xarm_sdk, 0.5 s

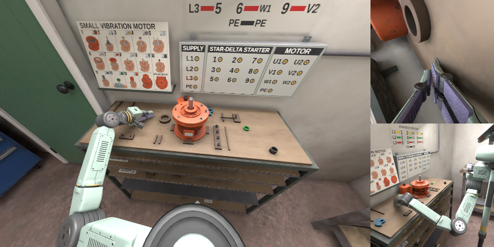R 770 304 38, 82 -34 -45, -26 47 -84, 3. Base. Head 9 43. Camera 238 13 492, 72 11 -68, 15 -99 0
arm.set_servo_cartesian([769.6, 304.4, 38.5, -118.1, 17.3, -121.8])
arm.set_gripper_position(21)
base.move(0.0, 0.0, 0.0)
head.move(8.7, 43.2)

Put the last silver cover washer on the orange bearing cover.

arm.set_servo_cartesian([770.3, 303.9, 45.6, -118.2, 17.4, -121.8])
arm.set_gripper_position(49)
